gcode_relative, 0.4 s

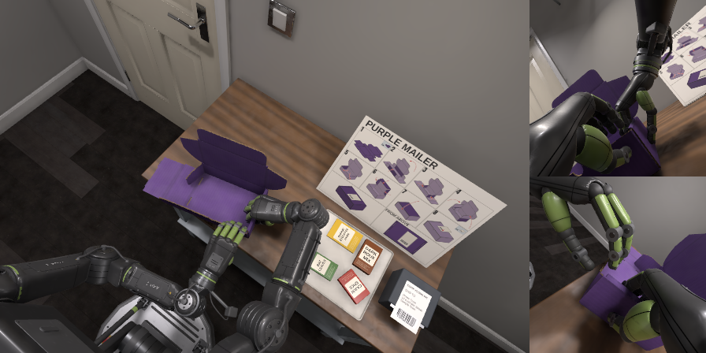R 574 -111 888, -7 21 -97, -27 94 22, 3, tips 17 42 122, 24 60 125, 4 60 124, -12 60 120, -27 61 109. L 501 -104 931, 82 10 -57, -57 -4 -82, 27, tips 15 -26 125, 21 -68 125, 4 -68 125, -13 -69 121, -28 -71 109. Base. Camera 326 -237 1810, 38 19 -91, 57 -82 7

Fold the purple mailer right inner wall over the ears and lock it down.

T1 G91 G1 X-0.9 Y2.0 Z1.2 A0.0 B0.0 C0.0 S0.6
T2 G91 G1 X-0.2 Y1.3 Z-0.3
